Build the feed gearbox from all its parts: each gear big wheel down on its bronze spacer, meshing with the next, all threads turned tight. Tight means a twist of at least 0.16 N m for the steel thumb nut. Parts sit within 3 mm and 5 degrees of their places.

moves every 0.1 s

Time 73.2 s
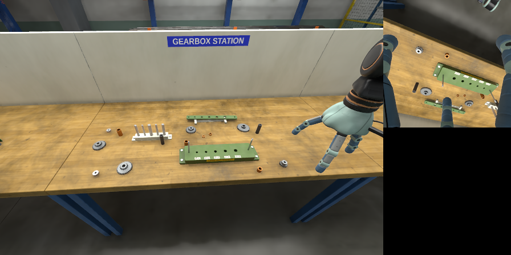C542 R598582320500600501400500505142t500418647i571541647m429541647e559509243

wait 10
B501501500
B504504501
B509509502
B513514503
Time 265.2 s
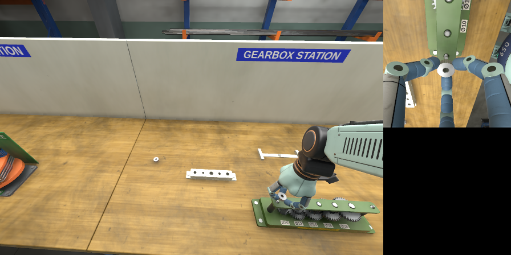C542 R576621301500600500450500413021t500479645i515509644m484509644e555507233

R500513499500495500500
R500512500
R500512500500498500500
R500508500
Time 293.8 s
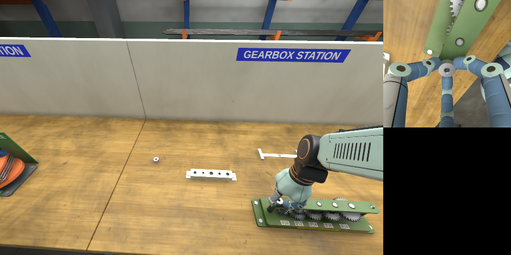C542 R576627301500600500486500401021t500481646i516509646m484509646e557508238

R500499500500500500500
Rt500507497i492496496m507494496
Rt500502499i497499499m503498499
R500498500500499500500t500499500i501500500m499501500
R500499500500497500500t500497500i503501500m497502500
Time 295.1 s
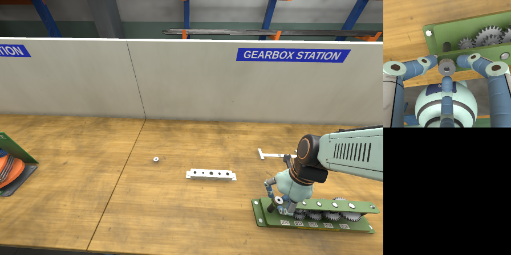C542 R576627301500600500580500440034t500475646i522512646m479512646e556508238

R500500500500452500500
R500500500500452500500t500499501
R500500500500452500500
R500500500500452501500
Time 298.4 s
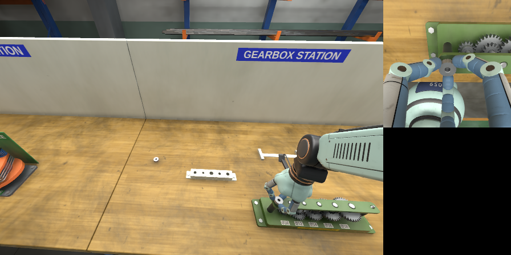C542 R576627301500600500585500447021t500482646i518507646m485510646e557508238

R500499500500503500500t500524486i466489477m526479479
R500499500500518500500t500524486
R501499500500533500500i466489477
R501499500500539500500
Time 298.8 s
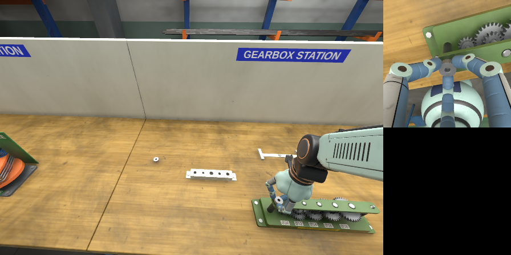C542 R576627301500600500564500423019t500483645i517506646m486510645e557508238

R501499500500538500500i466490477m525479479
R501499500500525499500
Ri464493477m523476480
R501499499500502500500
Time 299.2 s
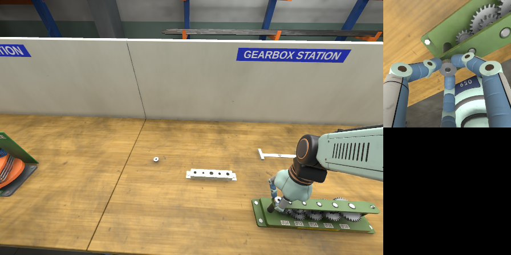C542 R576627301500600500539500408019t500483645i518504646m487512645e557508238

hold
Ri463495477m522474479
R501499499500504500500t501526484i460493473m525472476
R501499499500523500500t501528482i458492470m527471473
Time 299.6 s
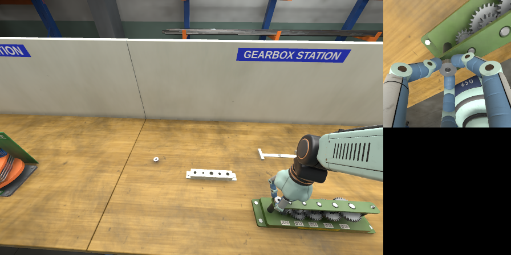C542 R576627301500600500533500406019t500483645i518504645m487512645e557508238

R501499499500540500500t501528482m527470472
R500499499500531500500t501528482i458494470m527469471
Rt501528482i458497471m526467471
Rt501528482i457498470m525465470
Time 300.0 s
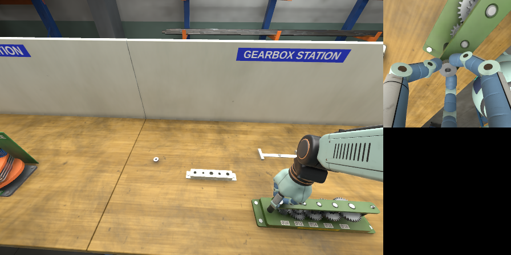C542 R576627301500600501501501400019t500484645i518502645m489514645e556508238

R500498499499502500500t501528482i456499471m525464470
Rt501528482i456500470m524464470
Rt502528482m523464471
Rt501522488i463499478m521470478
Rt500508496i487498494m508491495
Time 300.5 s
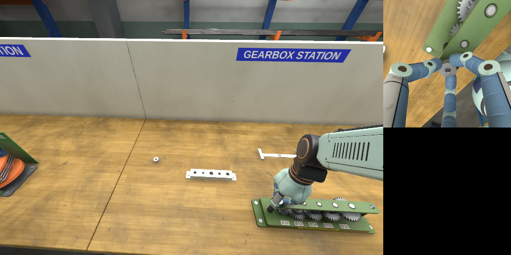C542 R576627301500600500500500400019t500483645i518502645m489514645e557508239

Rt500499500i501500500m499500500
Rt500497500i502502500m497501500
R501499499t500496500i503504500m495502500
Rt500493500i505507500m491501501
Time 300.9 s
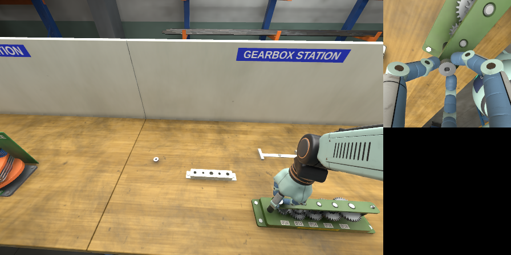C542 R576627301500600500499500400026t500480646i521503645m486516645e556508238

Rt500492501i504510501m491499501
Rt500495501i502508501m493498501
Ri500505501
hold
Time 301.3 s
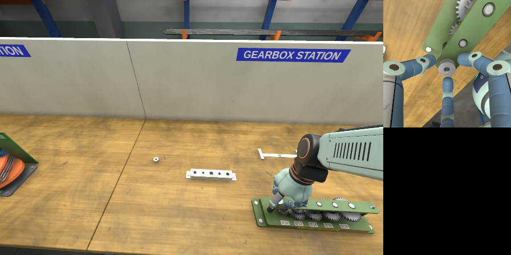C542 R576627301500600500499500400038t500473646i524512646m478514646e556508238

R500498500i499501500m499499500
R500493500i499501500
R499488500500499500500
R494484502500497500500
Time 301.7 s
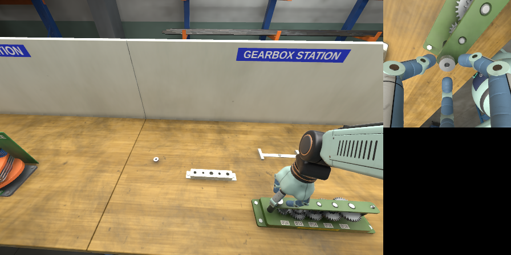C542 R576623301500600500500500400038t500473647i524513647m477513646e556507236

R488482506500494500500
R477487512500489500500
R467495517500485500500
R463502520500483500500
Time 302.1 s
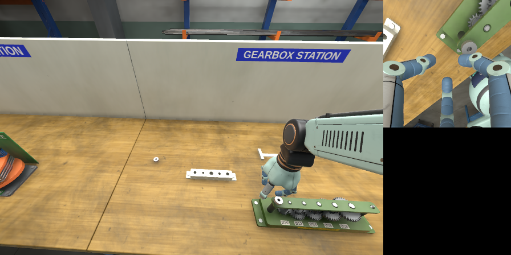C542 R565619307501600500518500402038t500473647i523513647m477513646e556507235

R462506521500482501500
R462507521500482501500
R462508520500481501500
R461509519500481501500
